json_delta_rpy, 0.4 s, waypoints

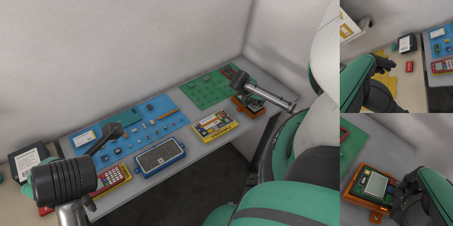R 252 -446 28, 2 -1 -100, -54 -84 0, 0, tips 17 40 104, 20 51 105, 7 43 69, -10 40 61, -21 40 56. L 413 277 340, 0 0 -100, -100 0 0, 96, tips 15 12 123, 21 -106 124, 4 -106 125, -12 -107 122, -28 -104 102. Base. Camera 116 328 812, 39 -53 -75, -83 -56 -3

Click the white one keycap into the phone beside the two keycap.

{"right": {"position": {"x": -1.2, "y": 0.7, "z": -5.3}, "rotation": {"roll": 1.0, "pitch": 0.8, "yaw": 0.2}, "thumb": {"thumb_x": 1.0, "thumb_y": 3.0, "thumb_z": 0.9}, "index": {"index_x": 0.0, "index_y": -2.0, "index_z": 0.9}, "middle": {"middle_x": -1.0, "middle_y": 0.0, "middle_z": -2.7}, "ring": {"ring_x": -0.9, "ring_y": 0.2, "ring_z": -2.3}, "little": {"little_x": 0.2, "little_y": -0.3, "little_z": -1.9}}, "left": {"position": {"x": 1.9, "y": -3.3, "z": 0.3}, "rotation": {"roll": 0.2, "pitch": 0.1, "yaw": 0.0}}, "base": {"forward": 0.0, "left": -0.1, "turn_left": 0.0}}
